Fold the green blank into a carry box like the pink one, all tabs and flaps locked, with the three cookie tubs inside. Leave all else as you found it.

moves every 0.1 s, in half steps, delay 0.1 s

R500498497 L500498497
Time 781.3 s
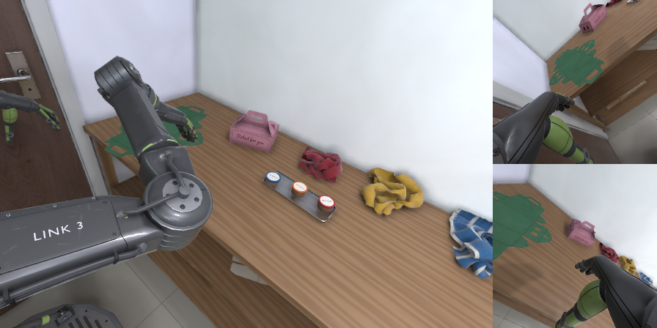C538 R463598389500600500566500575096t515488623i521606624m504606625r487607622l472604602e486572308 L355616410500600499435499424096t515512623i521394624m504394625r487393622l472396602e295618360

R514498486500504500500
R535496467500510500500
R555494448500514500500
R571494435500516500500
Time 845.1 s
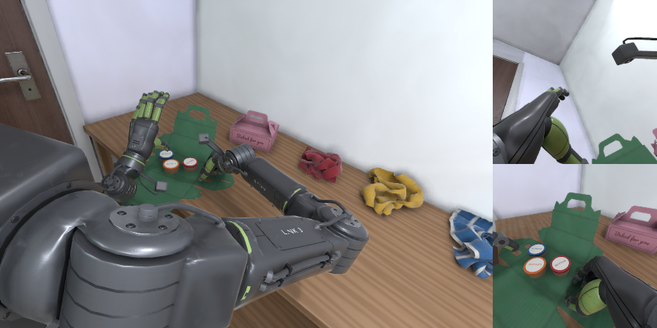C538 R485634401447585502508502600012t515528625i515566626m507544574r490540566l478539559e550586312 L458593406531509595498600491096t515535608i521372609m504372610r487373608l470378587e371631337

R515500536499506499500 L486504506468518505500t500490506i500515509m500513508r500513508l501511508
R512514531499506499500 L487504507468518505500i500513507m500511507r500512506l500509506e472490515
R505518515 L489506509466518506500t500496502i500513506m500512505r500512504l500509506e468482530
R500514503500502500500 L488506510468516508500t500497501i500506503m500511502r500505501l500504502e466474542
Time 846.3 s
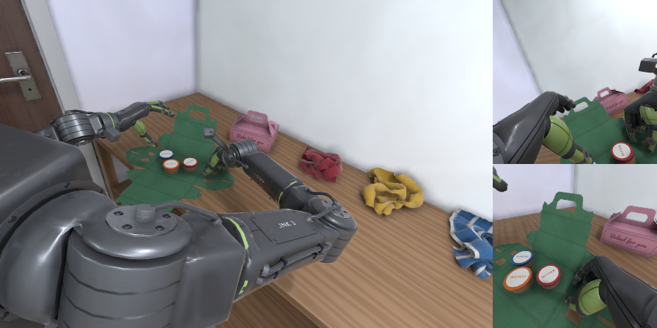C538 R488635409447585504512502599011t515527625i515564625m507544574r490540566l478539559e548586317 L451602412555572542469564430091t515508624i521402626m504401625r487399621l472402605e349613356

L490512513466518506500
Ri498506501 L490510513466516506500
L489510512466516506500
Ri498507501 L490510510466518506500
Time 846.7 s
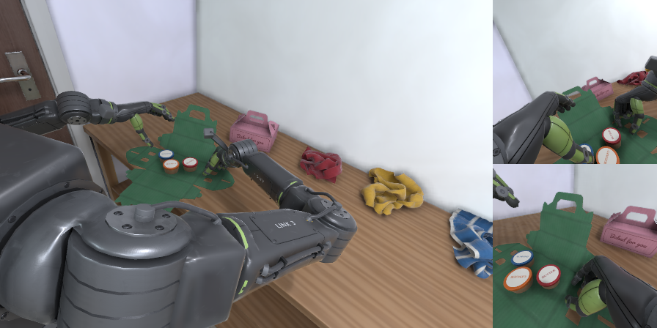C538 R488635409447585504512502599011t515528625i515564625m507544574r490540566l478539559e548586317 L449606414555582515456543421090t515506624i521400625m504401625r487399621l472402605e343601364

Rt499499500 L493510510466518506500
L491508497477516498500
Ri498508501 L484510476497514483500
L478514459511510471500
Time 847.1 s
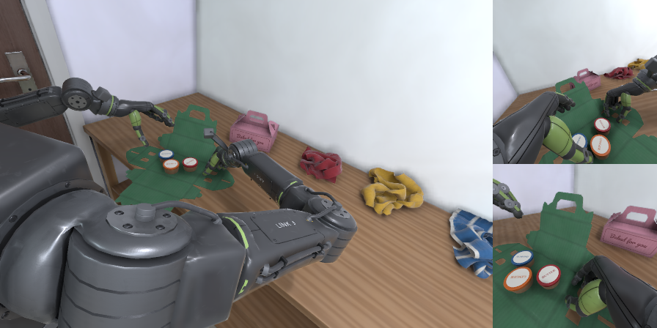C538 R488635409447585504512503599011t515527624i515564625m507544574r490540566l478539559e548586317 L447608414556583492446528421090t515506624i521400625m504401625r487399621l472402605e340593368

Ri498509501 L475518451515510467500
L476518452513510469500
L478516457511510471500
Ri498508501 L483516459511510474500
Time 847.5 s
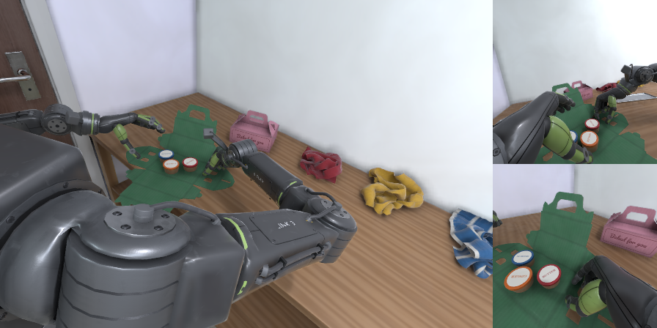C538 R488635409447585504512503599012t515528624i515565625m507544574r490540566l478539559e548586317 L442611405571570495449547428090t515506624i521400625m504401625r487399621l472402605e329595356

Rt500499500 L485514472508506480500e471430513
Ri498509502 L483510481507502484500e482430522
L485508478505504486500
L488510478505506486500
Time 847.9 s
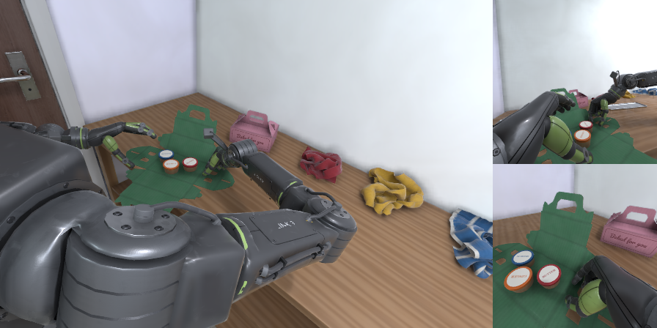C538 R488635409447585504512503599012t515527624i515565625m507544574r490540566l478539559e548586317 L438614398582558497455561435090t515506624i521400625m504401625r487399621l472402605e322583356

L487512471508508483500
Ri498510501 L481518462509508476500
Rt500501500 L475522457512510470500
L472520457513510469500
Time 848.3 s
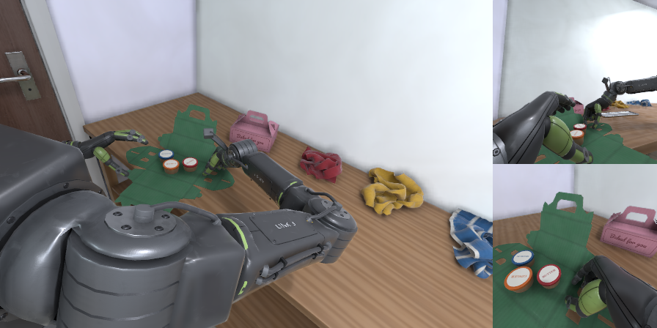C538 R488635409447585504512502599012t515527624i515565625m507544574r490540566l478539559e548586317 L435617391590544496462572441090t515506624i521400625m504401625r487399621l472402605e320582356

L473520453512510473500
Ri498510502 L473522438
L474524428501502496500
Ri498511502 L477530428
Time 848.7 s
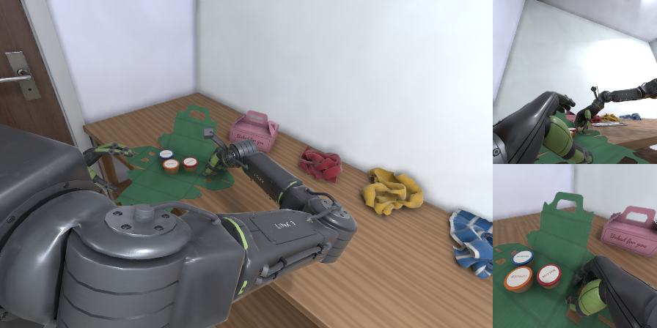C538 R488635409447585504512502599012t515528624i515565625m507544574r490540566l478539559e548586316 L429621378595530494471581449090t515506624i521400625m504401625r487399621l472402605e319585352

L484536441
L496538463
L505532483e511516505
L506516494
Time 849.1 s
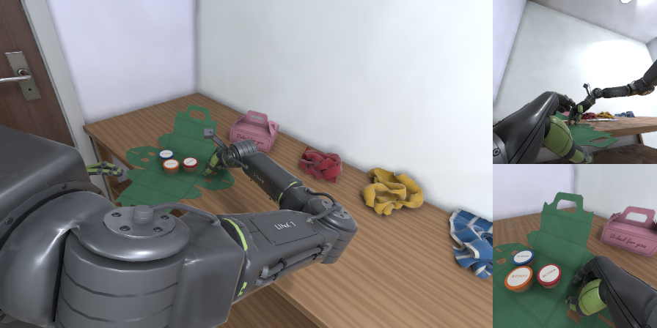C538 R488635409447585504512502599012t515528624i515566626m507544574r490540566l478539559e548586316 L426629367595530494471581449090t515506624i521400625m504401625r487399621l472402605e318588348

Ri498511501
hold
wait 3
L502500504
hold
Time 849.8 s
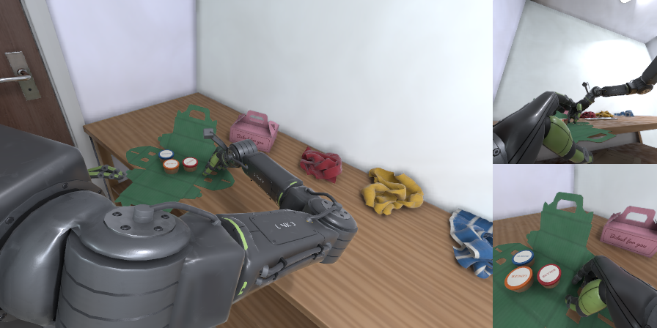C538 R488635409447585504512502599012t515528624i515566626m507544574r490540566l478539559e548586316 L426631367595530494471581449090t515506624i521400625m504401625r487399621l472402605e319589349

L503500503
hold
hold
L503500500
R501508499 L513510498
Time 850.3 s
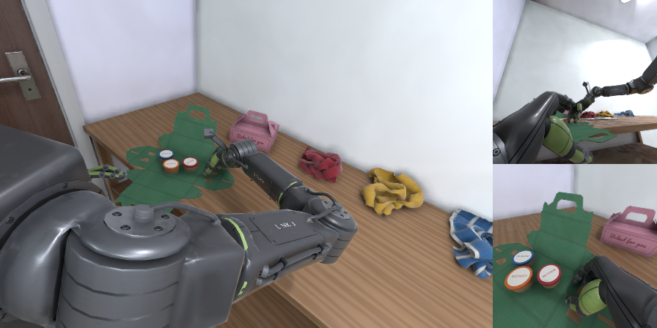C538 R488635409447585504512502599012t515528624i515566626m507544574r490540566l478539559e548586316 L427631367595530494471581449090t515506624i521400625m504401625r487399621l472402605e319589349

L524518498
Ri498510500 L532518498
L538514498
L540506496
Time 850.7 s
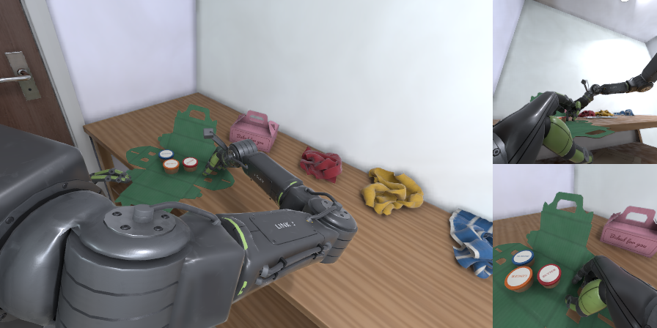C538 R488635409447585504512502599012t515528624i515567625m507544574r490540566l478539559e548586316 L431634367595530494471581449090t515506624i521400625m504401625r487399621l472402605e323594350

R500506497 L538500495
Rt500506499i500499500 L537498496
Rt501515496i502487497m500500497r500500497l501501498 L532494495
Rt502523492i503478493 L520470497
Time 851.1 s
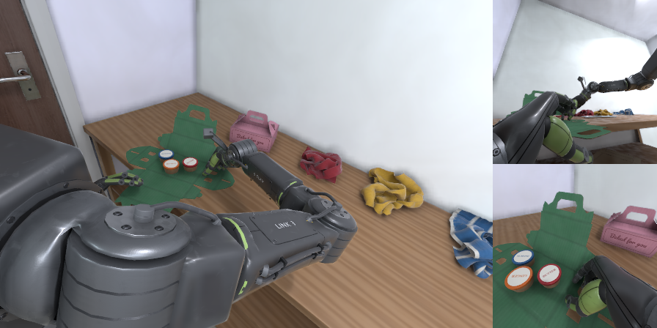C538 R488635409447585504512503599012t515529624i515569625m507544574r490540566l478539559e548586317 L440635367595530494471581449090t515506624i521400625m504401625r487399621l472402605e327599352

Rt502519493i503479493m500500497r500500497l501501497 L508442500
R498500496t501506498i502491498m500500497r500500497 L504428501501504499500
Rt498483505i498512505m500500502r500500502l500500502 L507424504501512493500
Ri498512504m500499503r500500502l500500502 L512422514500516492500e499464530
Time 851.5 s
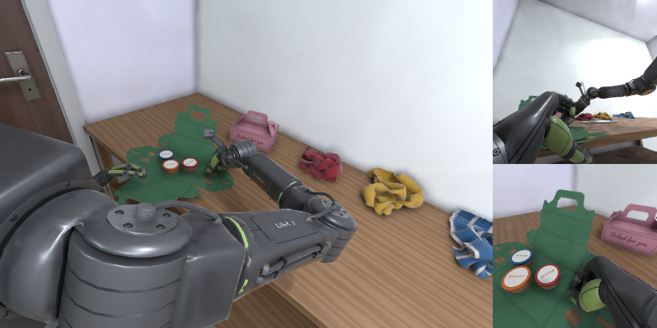C538 R488636409447585504512503599000t516544620i517554621m507544570r490540563l479540556e548586317 L443625367595530493471581449091t515506624i521400625m504401625r487399621l472402605e326596352

Rr500501503 L515422522501516493500e505462535
Rt499490502i498509502m500500502r500500502l500500501 L518424531501516493500
Rt499492501i498509502 L519430535500516494500
Ri498509502 L521446533494506506500
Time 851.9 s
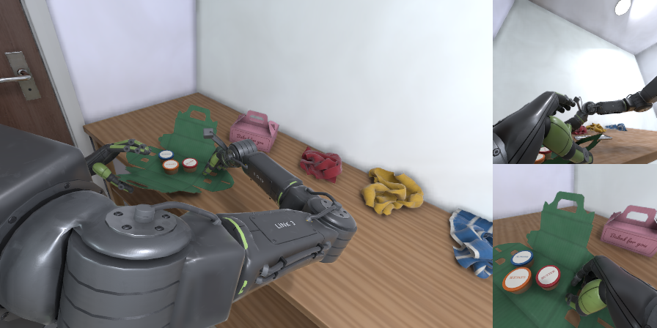C538 R488635409447585504512503599008t516530624i516562624m507543573r490540565l479540558e548586317 L446608371595524481469583453091t515506624i521400625m504401625r487399621l472402605e326588359

Rt498495500i498509501l500499501 L521464531491494519500
Ri498510501 L519470529489488523500t500501500
Rt499499500 L519472529491488524500t500506499i500495499m500494500r500495500l500495497
Rt499500500i498509501 L522474532491490527500t500513495i500489496m500488497r500489498l500489494
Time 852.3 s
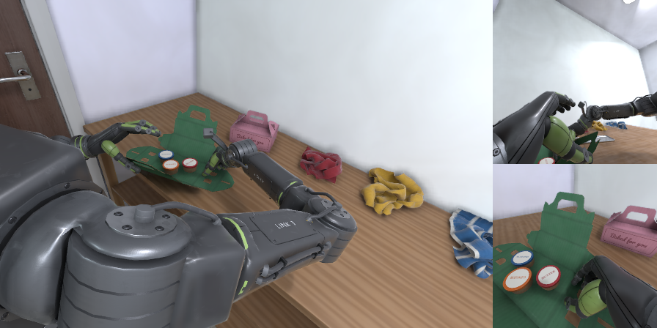C538 R488635409447585504512503599015t515524625i515564625m507543574r490540566l478539560e548586317 L450599379592532480462576448091t515506624i521400625m504401625r487399621l472402605e327583362

Rt499501500 L528474532492492528500t500514494
Ri498508502 L529478522496496524500t500507497
Rt499502500 L517486519496496518500t502502499e535594472
Rt500503500 L508490527496492516500t503499501l499497498e535570481
